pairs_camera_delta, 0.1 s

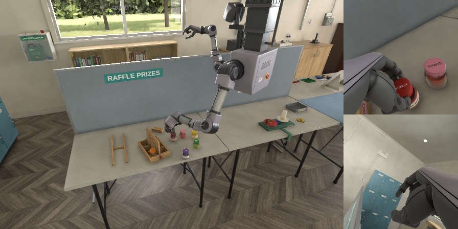R 114 -670 1656, -76 62 18, -64 -70 -32, 15, tips 15 25 124, 22 68 126, 5 43 74, -11 40 66, -27 38 59. L 13 163 1627, 22 81 54, 30 47 -83, 38, tips 15 -22 124, 23 -74 125, 5 -74 125, -11 -40 63, -27 -37 56. Base. Camera 1789, -2 -86 -50

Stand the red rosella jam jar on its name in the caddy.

R: position x=+0 y=+0 z=+0 grip=+1 thumb thumb_x=+0 thumb_y=+0 thumb_z=+0 index index_x=+0 index_y=+0 index_z=+0 middle middle_x=+0 middle_y=+0 middle_z=-1 ring ring_x=+0 ring_y=+0 ring_z=+0 little little_x=+0 little_y=+0 little_z=+0 | L: position x=-1 y=-8 z=-6 grip=-15 thumb thumb_x=+1 thumb_y=-15 thumb_z=-3 index index_x=-1 index_y=+10 index_z=-2 middle middle_x=+0 middle_y=+9 middle_z=-2 ring ring_x=+0 ring_y=+0 ring_z=-2 little little_x=+0 little_y=+0 little_z=-2
